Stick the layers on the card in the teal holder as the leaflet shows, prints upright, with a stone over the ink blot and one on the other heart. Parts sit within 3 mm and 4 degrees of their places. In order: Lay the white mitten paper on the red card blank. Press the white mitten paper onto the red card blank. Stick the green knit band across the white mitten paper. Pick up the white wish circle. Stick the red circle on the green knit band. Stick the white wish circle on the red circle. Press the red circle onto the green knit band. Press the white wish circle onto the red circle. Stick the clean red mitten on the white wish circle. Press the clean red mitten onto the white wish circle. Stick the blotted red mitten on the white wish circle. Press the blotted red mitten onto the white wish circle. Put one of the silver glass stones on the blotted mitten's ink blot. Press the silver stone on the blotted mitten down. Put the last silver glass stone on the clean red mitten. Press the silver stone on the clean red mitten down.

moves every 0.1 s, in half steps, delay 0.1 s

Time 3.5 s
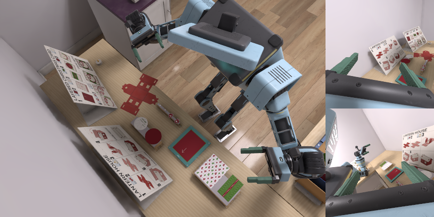C565 R465710415537507407412533467110e459773501 L550710289400506500503543590110e620778312

hold
R500496500 L500496500
R501486502e500478513 L500486500e515484503
R501474502e502462524 L501474502e523468505
R503462501e502450524 L504462503498500501500e522458506
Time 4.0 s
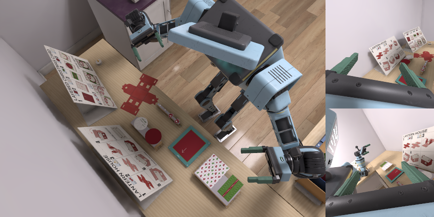C565 R465706415537507407411533467110e458769503 L550707289400506500503543590110e623774312

R502454499498500501500e501444518 L501452502e520450503
R500446500e500438516 L500448500e518444499
R501450502e500442513 L500450500e513448500
R501456502e503448510 L502454499e510454501
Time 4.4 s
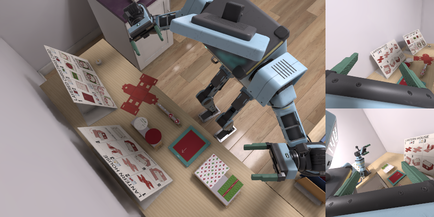C565 R465695415537506407411532467110e458756507 L550695289400506500503544590110e627762312

R501458502e505450509 L503456501501500502500e509456504
R500460500501500502500e507452508 L501460502e507460508
R502456499e507448508 L501458502498500501500e507456505
R501456502e509450509 L502458499e507456505
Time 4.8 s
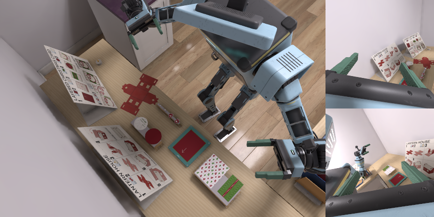C565 R465685415537507407411531467110e459745508 L551686289400505500502544590110e628753313

R501460502498500501500e513452511 L502458499e506456506
R503458501e512450509 L501458502e508454507
R503458501e512450509 L501458502e509454509
R500460500e514450508 L502460499e509456509
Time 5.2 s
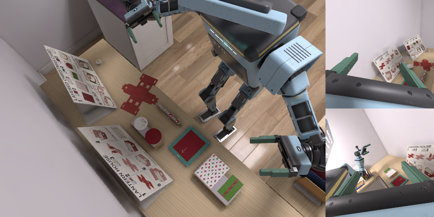C565 R466675415537506407411530466110e462733510 L551676290400504500502545590110e630742315

R499462498e514450508 L500462500e509456509
R499464498e516450509 L500464500e510456510
R497472499502500499500e520452512 L497470499e511458512
R496482497e525458512 L496482497502500499500e513464516
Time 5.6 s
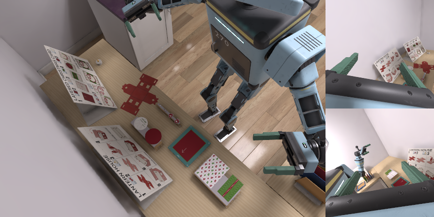C565 R466667415537506407411531466110e466722512 L551668289400504500502545590110e632732317

R495496496503500496500e519474510 L495496496503500496500e511476512
R495506496e507490505 L495506496e509490504
L495508496
R500498500
